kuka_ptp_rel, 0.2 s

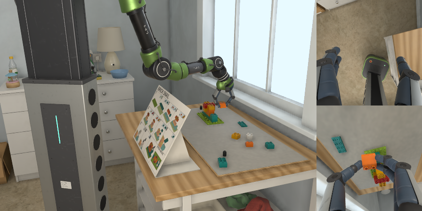R joints 42 13 79 -14 -56 -142, 479 -578 131, 13 9 -99, -30 95 5, 26, tips 0 -21 144, 12 21 146, -12 21 146. L joints 8 -2 122 37 -104 103, 475 220 281, 19 10 -98, 19 -98 -6, 126, tips 0 75 145, 12 -74 147, -12 -74 147. Torso joints 757. Base. Camera -1126 -646 634, 92 24 -30, 24 -97 -4

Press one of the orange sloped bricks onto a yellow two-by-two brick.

R: PTP_REL {A1 -5.10, A2 1.86, A3 -2.31, A4 -0.83, A5 0.17, A6 1.49}
R: GRIP(10.9)
